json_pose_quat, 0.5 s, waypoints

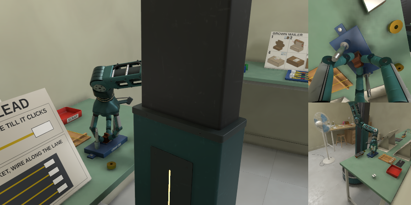R -12 405 43, 0 0 -100, -73 -68 0, 23, tips 0 -24 152, 11 6 148, -21 12 152. Base. Camera -626 -338 514, 72 61 -34, 65 -76 1
{"arm": {"position": [-0.012, 0.405, 0.043], "rotation": [0.001, 0.918, -0.398, -0.002], "gripper": 0.023, "thumb": [0.000, -0.024, 0.152], "index": [0.011, 0.006, 0.148], "middle": [-0.021, 0.012, 0.152]}, "base": [0.000, 0.000, 0.000]}

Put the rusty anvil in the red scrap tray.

{"arm": {"position": [-0.011, 0.405, 0.061], "rotation": [0.001, 0.918, -0.398, -0.001], "gripper": 0.009, "thumb": [0.000, -0.016, 0.149], "index": [0.009, 0.005, 0.147], "middle": [-0.011, 0.006, 0.147]}}
